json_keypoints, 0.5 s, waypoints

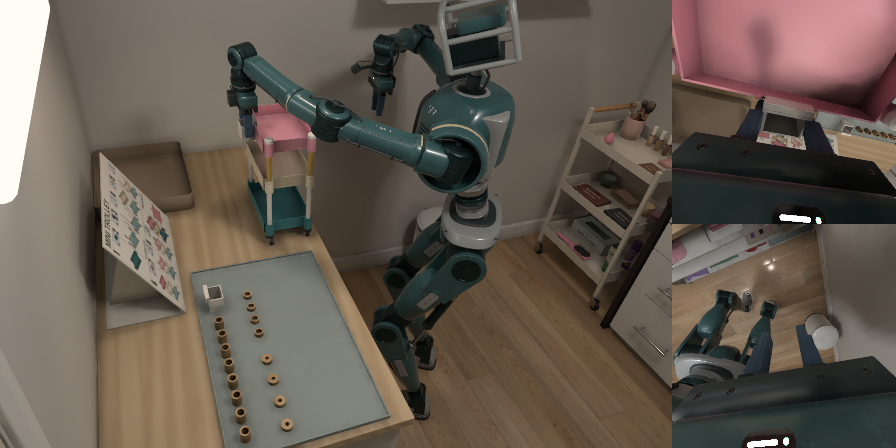R 303 -197 297, 1 0 -100, 48 -88 0, 34. L 619 149 338, 0 -3 -100, -57 82 -2, 49. Base. Camera 93 1391 1049, 15 -77 -61, -97 -24 7
{"right": {"points": [301.3, -197.3, 417.0, 289.5, -173.2, 296.9, 315.6, -220.6, 297.1]}, "left": {"points": [618.1, 152.2, 458.0, 598.9, 177.5, 337.2, 638.4, 120.6, 338.9]}, "base": [0.0, 0.0, 0.000]}

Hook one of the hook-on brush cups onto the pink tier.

{"right": {"points": [301.2, -197.3, 417.0, 289.4, -173.3, 297.0, 315.5, -220.7, 297.1]}, "left": {"points": [618.5, 152.5, 447.9, 602.0, 173.6, 327.3, 635.7, 124.9, 328.7]}, "base": [0.1, 0.1, 0.000]}
